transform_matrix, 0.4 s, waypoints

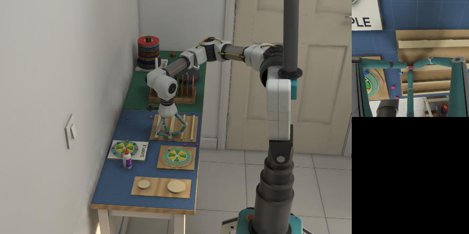R 495 -124 754, -3 -7 -100, -41 -91 8, 19, tips 0 -16 167, 13 8 168, -14 8 168. Base. Camera 109 1666 2099, 16 -81 -56, -98 -20 0
matrix: 0.909 -0.415 -0.031 0.495 -0.416 -0.906 -0.075 -0.124 0.003 0.081 -0.997 0.754; gripper: 0.019; thumb: 0.000 -0.016 0.167; index: 0.013 0.008 0.168; middle: -0.014 0.008 0.168
base: 0.000 0.000 0.000

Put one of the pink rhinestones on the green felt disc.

matrix: 0.910 -0.414 -0.030 0.495 -0.415 -0.907 -0.075 -0.125 0.003 0.081 -0.997 0.754; gripper: 0.010; thumb: 0.000 -0.011 0.167; index: 0.008 0.005 0.168; middle: -0.010 0.005 0.168
